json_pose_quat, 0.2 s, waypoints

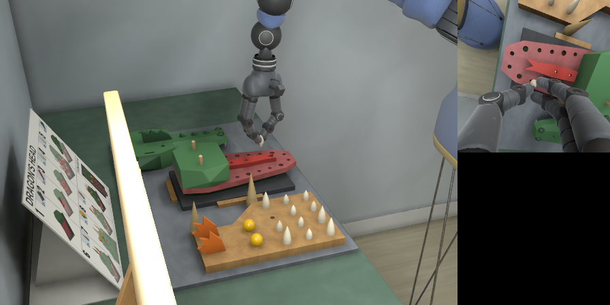R 631 -211 124, 8 9 -99, 94 33 11, 0, tips 0 -12 175, 15 14 178, -15 4 175. Base. Camera 870 1089 809, -10 -87 -49, -99 14 -3
{"arm": {"position": [0.631, -0.211, 0.124], "rotation": [0.007, 0.576, 0.815, 0.062], "gripper": 0.000, "thumb": [0.000, -0.012, 0.175], "index": [0.015, 0.014, 0.178], "middle": [-0.015, 0.004, 0.175]}, "base": [0.000, 0.000, 0.000]}

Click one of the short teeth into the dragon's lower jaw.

{"arm": {"position": [0.632, -0.219, 0.106], "rotation": [0.009, 0.577, 0.814, 0.060], "thumb": [0.000, -0.005, 0.172], "index": [0.015, 0.005, 0.175], "middle": [-0.015, 0.005, 0.175]}, "base": [0.000, 0.000, -0.001]}
